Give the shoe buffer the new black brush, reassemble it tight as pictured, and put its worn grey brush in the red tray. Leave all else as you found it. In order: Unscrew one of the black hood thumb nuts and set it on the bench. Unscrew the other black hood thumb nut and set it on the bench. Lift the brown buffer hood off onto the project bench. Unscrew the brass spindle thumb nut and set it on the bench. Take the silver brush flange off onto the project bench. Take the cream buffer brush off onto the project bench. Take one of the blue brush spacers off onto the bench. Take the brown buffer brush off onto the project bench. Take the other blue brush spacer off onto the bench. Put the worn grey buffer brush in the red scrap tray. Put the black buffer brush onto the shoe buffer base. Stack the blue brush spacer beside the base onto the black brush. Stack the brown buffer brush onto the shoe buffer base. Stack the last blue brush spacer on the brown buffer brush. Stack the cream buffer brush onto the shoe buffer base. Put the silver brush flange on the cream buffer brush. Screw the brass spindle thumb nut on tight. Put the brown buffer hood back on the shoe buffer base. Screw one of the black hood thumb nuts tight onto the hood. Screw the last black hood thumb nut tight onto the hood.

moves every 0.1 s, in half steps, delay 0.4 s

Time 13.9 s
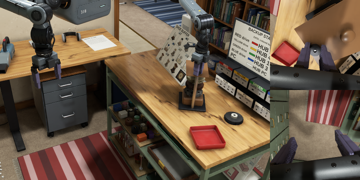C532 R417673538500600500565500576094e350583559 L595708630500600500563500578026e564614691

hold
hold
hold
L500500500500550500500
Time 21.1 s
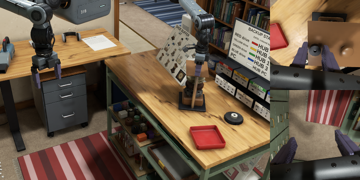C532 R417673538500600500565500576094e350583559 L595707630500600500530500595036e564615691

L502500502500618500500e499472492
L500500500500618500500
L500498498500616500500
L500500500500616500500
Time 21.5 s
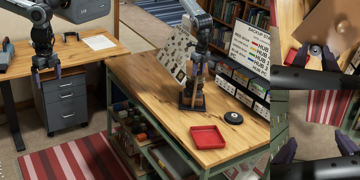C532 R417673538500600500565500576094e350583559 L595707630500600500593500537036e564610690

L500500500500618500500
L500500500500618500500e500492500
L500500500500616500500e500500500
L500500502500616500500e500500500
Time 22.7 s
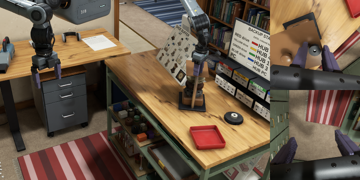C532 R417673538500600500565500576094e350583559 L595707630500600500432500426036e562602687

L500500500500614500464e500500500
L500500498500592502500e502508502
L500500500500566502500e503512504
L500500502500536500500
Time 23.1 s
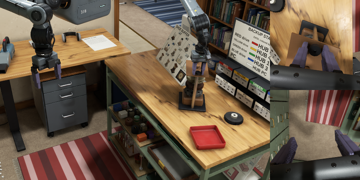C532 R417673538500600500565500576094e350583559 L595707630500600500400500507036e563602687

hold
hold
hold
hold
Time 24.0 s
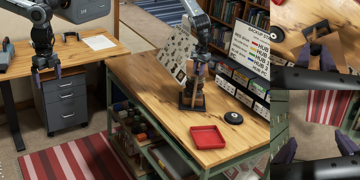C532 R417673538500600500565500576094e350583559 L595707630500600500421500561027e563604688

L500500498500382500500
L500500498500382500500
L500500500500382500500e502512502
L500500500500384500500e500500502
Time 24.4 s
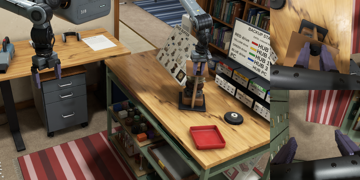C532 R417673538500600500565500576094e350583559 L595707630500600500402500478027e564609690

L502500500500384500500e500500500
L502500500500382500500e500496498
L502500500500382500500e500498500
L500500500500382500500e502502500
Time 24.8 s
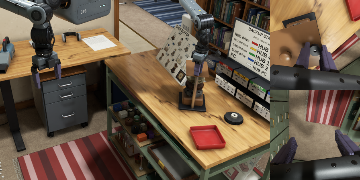C532 R417673538500600500565500576094e350583559 L595707630500600500457500410027e564613691

L500500500500382500500e502500500
L500500500500382500500e502498498
L500500500500382500500e502500498
L500500500500382500500e502502498
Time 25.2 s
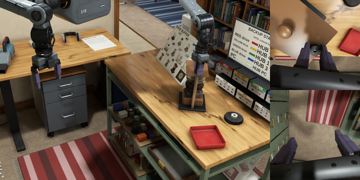C532 R416673538500600500565500576094e350583559 L595707630500600500543500410027e564613691

L500500500500382500500e502502498
L500500500500384500500e500500500
L500500500500382500500e500496498
L500500500500382500500
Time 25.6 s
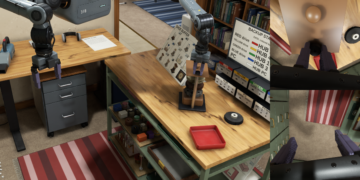C532 R417673538500600500565500576094e350583559 L595707630500600500598500478027e564613691

L500500500500386500510e500502500
L500500500500408500500
L500500500500434500500
L500500500500464500500
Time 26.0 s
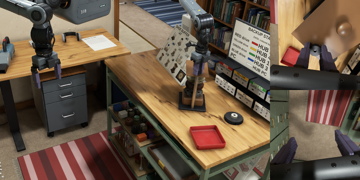C532 R417673538500600500565500576094e350583559 L595707630500600500578500562027e564613691

L500500500500488500500
L500500500
hold
hold
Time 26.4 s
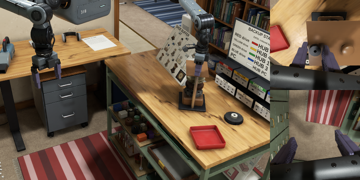C532 R417673538500600500565500576094e350583559 L595707630500600500527500596037e564614691

hold
L500500500500550500500e500486498
L500500500500600500500
L500498500500616500500
L500500500500616500500e501472492
L500500500500618500500
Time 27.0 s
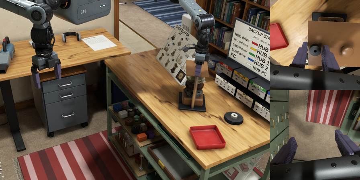C532 R417673538500600500565500576094e350583559 L595707630500600500530500595037e564615691

L500498500500618500500
L500500500500618500500
L502500500500616500500e494472487
L500500500500616500500
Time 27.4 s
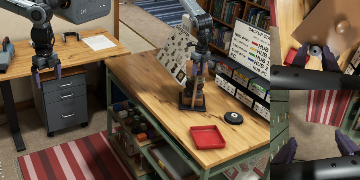C532 R417673538500600500565500576094e350583559 L595707630500600500593500537037e564610690

L500500500500618500500e497484494
L500500500500618500500e500500500
L500500500500616500500e500504500
L500500500500616500500e500502500
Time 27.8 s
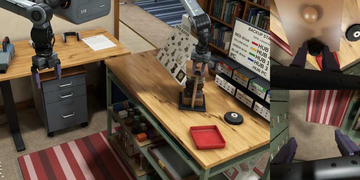C532 R417673538500600500565500576094e350583559 L595707630500600500587500451037e563604688

L500500500500618500500e500498500
L500500500500618500500e503498504
L500500500500618500500e500502500
L500500500500616500500e500498500
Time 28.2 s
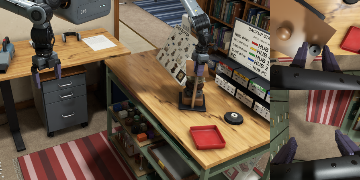C532 R417673538500600500565500576094e350583559 L595707630500600500516500401037e563602687

L500500500500616500500e500498500
L500498500498618500500e500496502
L500500500500618500500e500498500
L500500500500618500500e500502500
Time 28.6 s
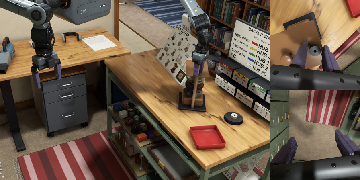C532 R417673538500600500565500576094e350583559 L595707630500600500432500426037e563602687

L500500500500614500463e500510502
L500500500500592500500e503512506
L500500500500566500500
L500500502500536500500
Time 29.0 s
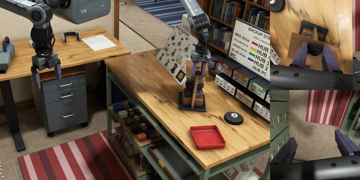C532 R417673538500600500565500576094e350583559 L595707630500600500400500507037e562602687

L500500500
hold
hold
hold
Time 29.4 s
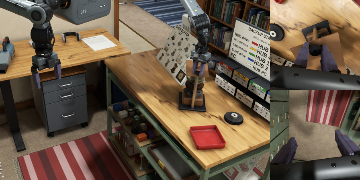C532 R416673538500600500565500576094e350583559 L595707630500600500423500564027e563603688

hold
L500500500500450500500
L500500500500400500500
L500500500500384502500
L500500500500384500500
L500500500500384500500
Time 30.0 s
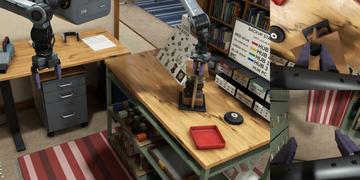C532 R417673538500600500565500576094e350583559 L595707630500600500424500565026e563603688

L500500500500382500500
L500500500500382500500
L500500500500382500500e500514502
L500500500500382500500
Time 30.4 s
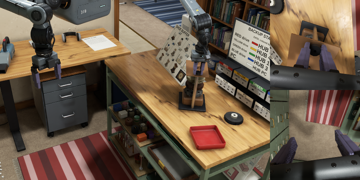C532 R417673538500600500565500576094e350583559 L595707630500600500401500489026e564608690

L500500500500384500500e500500500
L500500500500384500500e500496500
L500500500500382500500e500496500
L500500500500382500500e502498498
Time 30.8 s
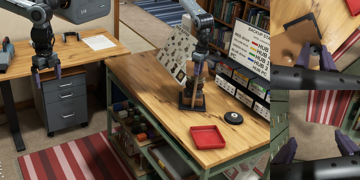C532 R417673538500600500565500576094e350583559 L595707630500600500447500415026e564613691

L500500500500382500500e502500498
L500500500500382500500e502504500
L500500500500382500500e500502502
L500500500500382500500e500502502
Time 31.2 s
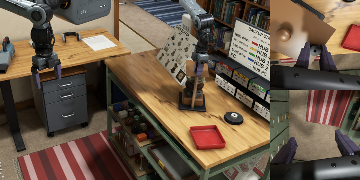C532 R417673538500600500565500576094e350583559 L595707630500600500533500406026e564613691

L500500500500384500500e502498498
L500500500500384500500e502496498
L500500500500382500500e502498498
L500500500500382500500e502500498
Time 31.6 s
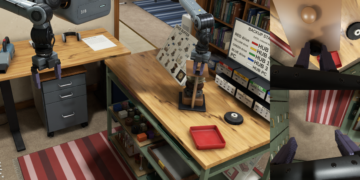C532 R417673538500600500565500576094e350583559 L595707630500600500594500467026e564613691

L500500500500386500510
L500500500500406500500e502496498
L500500500500434500500
L500500500500466500500
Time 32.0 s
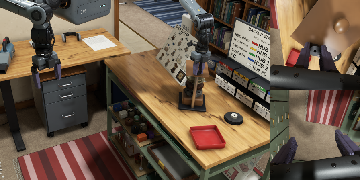C532 R417673538500600500565500576094e350583559 L595707630500600500585500553026e564613691

L500500500500488500500
hold
hold
hold
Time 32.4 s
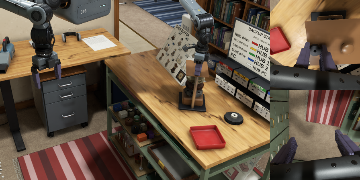C532 R417673538500600500565500576094e350583559 L595707630500600500530500595026e564613691

hold
L500500500500550500500
L500500500500600500500
L500500500500616500500e501474492
L502500498500616500500
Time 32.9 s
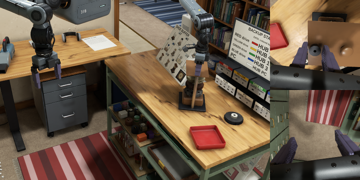C532 R417673538500600500565500576094e350583559 L595707630500600500525500597036e564613692

L500498498500618500500
L500500500500618500500e497472490
L500500500500616500500
L500500500500616500500
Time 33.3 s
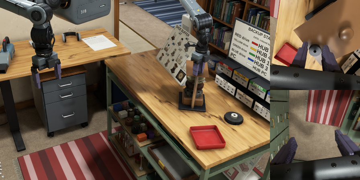C532 R417673538500600500565500576094e350583559 L595707630500600500582500557036e564610691

L500500500500616500500e497486494
L500500502500616500500e500496500
L500500500500618500500e503502504
L500500500500618500500e503502504
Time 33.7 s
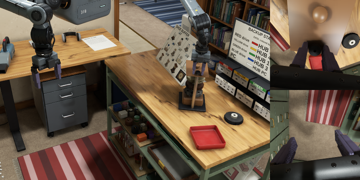C532 R417673538500600500565500576094e350583559 L595707630500600500596500472036e563604688

L500500500500618500500
L500500500500616500500e500494498
L502498498500616500500e505504505
L500500500500618500500e503504504
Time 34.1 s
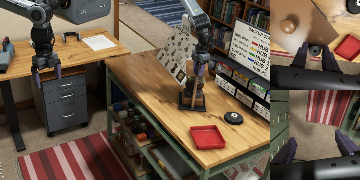C532 R417673538500600500565500576094e350583559 L595707630500600500538500407036e563603688

L500502500500618500500e500500500
L500500500500616500500e500496500
L500500500500616500500e500498500
L500498500500618500500e500502502
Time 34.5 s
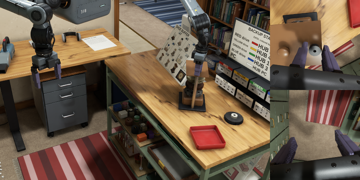C532 R417673538500600500565500576094e350583559 L595707630500600500452500412036e563602688

L500500500500618500500
L500500500500612502464e500498498
L500500498500592500500e503510504
L500502500500566500500e503518506
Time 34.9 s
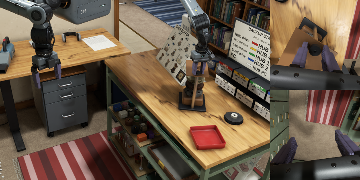C532 R417673538500600500565500576094e350583559 L595707630500600500401500483036e563602687

L500500502500536500500
hold
hold
hold
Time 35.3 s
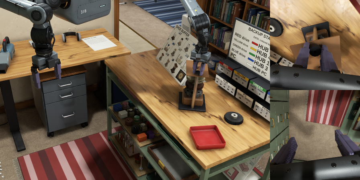C532 R417673538500600500565500576094e350583559 L595707630500600500417500556026e563603688

hold
L502500500500450500500
L502498500500400500500
L502498500500384500500
L500498502500382500500
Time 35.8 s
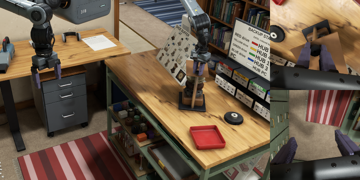C532 R416673538500600500565500576094e350583559 L595707630500600500423500564025e563604688

L500498502500382500500
L500498502500384500500
L500498500500384500500e499514506
L500498500500384500500e500506502
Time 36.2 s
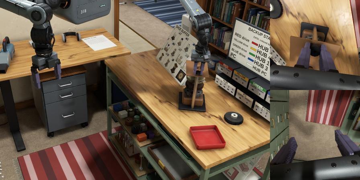C532 R416673538500600500565500576094e350583559 L595707630500600500400500499025e563608689

L498498500500382500500e500498502
L498498500500382500500e500494502
L498498500500384500500e502498500
L498496500500384500500e500496502
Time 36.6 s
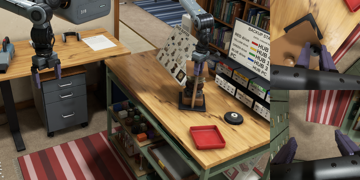C532 R417673538500600500565500576094e350583559 L595707630500600500439500421025e564612691

L498496500500382500500
L498496498500382500500e500498500
L500496498500384500500e499490496
L500496498500384500500
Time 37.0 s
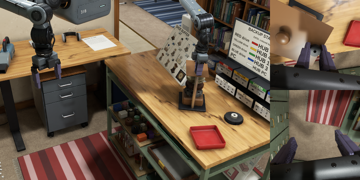C532 R417673538500600500565500576094e350583559 L595707630500600500523500403025e564612691

L500496498500382500500e500502500
L500496498500382500500e500492498
L500496498500382500500e500494498
L500494498500382500500e500498500
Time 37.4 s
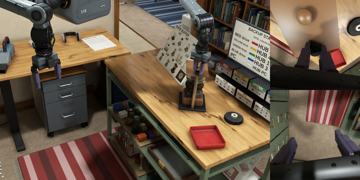C532 R416673538500600500565500576094e350583559 L595707630500600500590500457025e564612691

L502496498500384500500e500498498
L500500498500388500500e498502500
L500500498500408500500
L502500500500434500500
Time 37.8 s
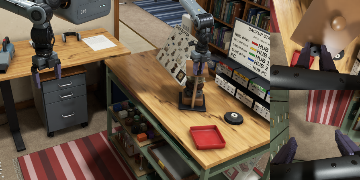C532 R416673538500600500565500576094e350583559 L595706630500600500590500544025e564612691

L502500500498464500500
hold
hold
L500476498e504476499
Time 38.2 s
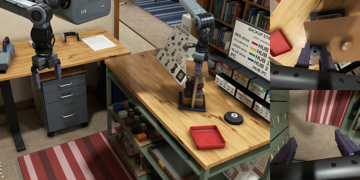C532 R417673538500600500565500576094e350583559 L595706630500600501535499594025e564613691

L497452496500508498500e505454503
L486454490500540500500e502454500
L471474484502572502500
L464496477502590500500
